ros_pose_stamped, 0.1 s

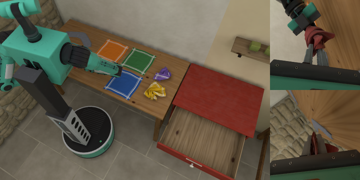R 439 118 886, 35 88 -32, -48 -13 -87, 13. L 353 145 937, 80 -47 -36, -5 56 -83, 12. Base. Camera -537 -849 2385, 48 20 -85, 34 -94 -4
right_pose: {position: {x: 0.4393, y: 0.1176, z: 0.8862}, orientation: {x: -0.750, y: 0.314, z: 0.012, w: 0.582}}
right_gripper: {position: 0.0130}
left_pose: {position: {x: 0.3531, y: 0.1449, z: 0.9374}, orientation: {x: -0.233, y: 0.792, z: -0.410, w: 0.387}}
left_gripper: {position: 0.0115}
base: {forward: 0.0000, left: 0.0000, turn_left: 0.000}

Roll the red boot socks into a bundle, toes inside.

right_pose: {position: {x: 0.4392, y: 0.1176, z: 0.8862}, orientation: {x: -0.750, y: 0.314, z: 0.012, w: 0.582}}
right_gripper: {position: 0.0100}
left_pose: {position: {x: 0.3529, y: 0.1445, z: 0.9377}, orientation: {x: -0.230, y: 0.792, z: -0.408, w: 0.392}}
left_gripper: {position: 0.0085}
base: {forward: 0.0000, left: 0.0000, turn_left: -0.001}
